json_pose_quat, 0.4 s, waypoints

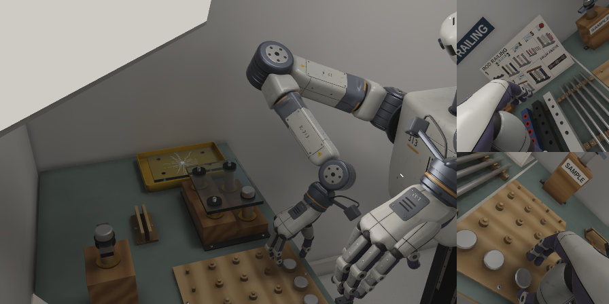R 416 -36 848, 0 0 -100, 100 2 0, 46, tips 15 17 124, 24 77 126, 6 78 126, -10 41 66, -21 39 60. L 460 306 1135, 0 0 -100, -100 0 0, 96, tips 15 12 123, 21 -106 124, 4 -106 125, -13 -107 122, -28 -104 102. Base. Camera 798 692 1596, -26 -83 -50, -96 30 0
{"right": {"position": [0.416, -0.036, 0.848], "rotation": [0.001, 0.700, 0.714, 0.001], "gripper": 0.046, "thumb": [0.015, 0.017, 0.124], "index": [0.024, 0.077, 0.126], "middle": [0.006, 0.078, 0.126], "ring": [-0.010, 0.041, 0.066], "little": [-0.021, 0.039, 0.060]}, "left": {"position": [0.460, 0.306, 1.135], "rotation": [0.000, 0.707, -0.707, 0.000], "gripper": 0.096, "thumb": [0.015, 0.012, 0.123], "index": [0.021, -0.106, 0.124], "middle": [0.004, -0.106, 0.125], "ring": [-0.013, -0.107, 0.122], "little": [-0.028, -0.104, 0.102]}, "base": [0.000, 0.000, 0.000]}

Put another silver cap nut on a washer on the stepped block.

{"right": {"position": [0.418, -0.037, 0.832], "rotation": [0.000, 0.701, 0.713, 0.001], "index": [0.024, 0.077, 0.125], "ring": [-0.010, 0.041, 0.065]}}
